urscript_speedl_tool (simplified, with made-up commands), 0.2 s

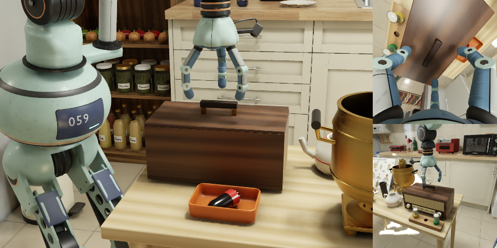R 55 295 1007, 1 100 -3, -24 -3 -97, 101, tips 0 -60 147, 50 29 148, -50 29 147. Base. Camera 1209, -1 35 94, 100 3 0

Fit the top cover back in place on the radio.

speedl(in_tool([-0.050, -0.019, -0.141, -0.17, 0.48, 0.01]), a=5)
rq_move(0)
set_thumb([0.000, -0.031, 0.001])
set_index([0.039, 0.022, -0.002])
set_middle([-0.037, 0.023, -0.001])
set_base([0.000, 0.000, 0.00])
